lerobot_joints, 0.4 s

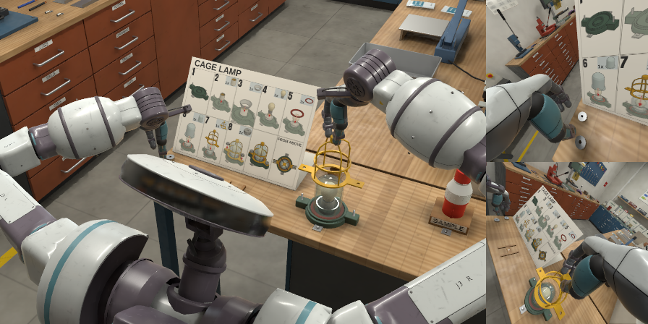R joints 148 44 -86 109 -88 72 -144, 707 -55 263, 0 0 -100, 84 54 0, 12, tips 22 42 152, 34 74 154, 9 76 154. L joints 120 77 -78 117 55 -92 88, 702 480 55, 6 -4 -100, -65 -76 -1, 42, tips 21 -27 153, 34 -89 155, 9 -89 154. Torso joints 299. Base. Camera -391 -361 1021, 71 36 -60, 45 -89 -1
{"right_j1.pos": 148.5, "right_j2.pos": 44.4, "right_j3.pos": -86.1, "right_j4.pos": 109.3, "right_j5.pos": -88.5, "right_j6.pos": 72.4, "right_j7.pos": -143.9, "right_grip.pos": 10, "right_thumb_x.pos": 21.6, "right_thumb_y.pos": 42.2, "right_thumb_z.pos": 152.5, "right_index_x.pos": 33.6, "right_index_y.pos": 73.7, "right_index_z.pos": 154.3, "right_middle_x.pos": 8.7, "right_middle_y.pos": 75.8, "right_middle_z.pos": 153.7, "left_j1.pos": 119.9, "left_j2.pos": 76.8, "left_j3.pos": -77.6, "left_j4.pos": 116.9, "left_j5.pos": 54.7, "left_j6.pos": -91.8, "left_j7.pos": 87.6, "left_grip.pos": 36, "left_thumb_x.pos": 21.4, "left_thumb_y.pos": -26.5, "left_thumb_z.pos": 153.4, "left_index_x.pos": 33.8, "left_index_y.pos": -89.4, "left_index_z.pos": 154.8, "left_middle_x.pos": 8.9, "left_middle_y.pos": -89.3, "left_middle_z.pos": 154.4, "t1.pos": 298.7, "forward.pos": 0.0, "left.pos": 0.0, "turn_left.pos": 0.0}

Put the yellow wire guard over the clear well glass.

{"right_j1.pos": 146.6, "right_j2.pos": 45.7, "right_j3.pos": -88.0, "right_j4.pos": 112.5, "right_j5.pos": -91.4, "right_j6.pos": 69.2, "right_j7.pos": -142.4, "right_grip.pos": 0, "right_thumb_x.pos": 24.6, "right_thumb_y.pos": 63.0, "right_thumb_z.pos": 145.5, "right_index_x.pos": 31.4, "right_index_y.pos": 63.2, "right_index_z.pos": 150.5, "right_middle_x.pos": 8.4, "right_middle_y.pos": 65.9, "right_middle_z.pos": 149.7, "left_j1.pos": 119.9, "left_j2.pos": 76.8, "left_j3.pos": -77.5, "left_j4.pos": 116.9, "left_j5.pos": 54.7, "left_j6.pos": -91.8, "left_j7.pos": 87.5, "left_grip.pos": 35, "left_thumb_x.pos": 21.4, "left_thumb_y.pos": -26.6, "left_thumb_z.pos": 153.5, "left_index_x.pos": 33.8, "left_index_y.pos": -89.5, "left_index_z.pos": 154.5, "left_middle_x.pos": 9.7, "left_middle_y.pos": -89.6, "left_middle_z.pos": 154.8, "t1.pos": 298.4, "forward.pos": 0.0, "left.pos": 0.1, "turn_left.pos": 0.0}
